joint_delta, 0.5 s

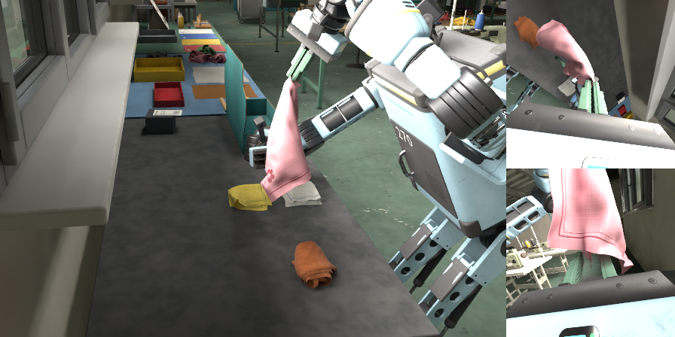R joints 82 4 -55 75 135 -45 -78, 510 179 251, -16 97 19, 99 17 0, 28. L joints 148 44 -77 93 111 -93 104, 509 187 463, 35 -36 -87, 64 -58 50, 3. Torso joints 398. Base. Camera 792 1245 710, -17 -90 -40, -98 18 2

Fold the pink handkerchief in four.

R501501501502500501503494 L500500500500500500500497 B500500500
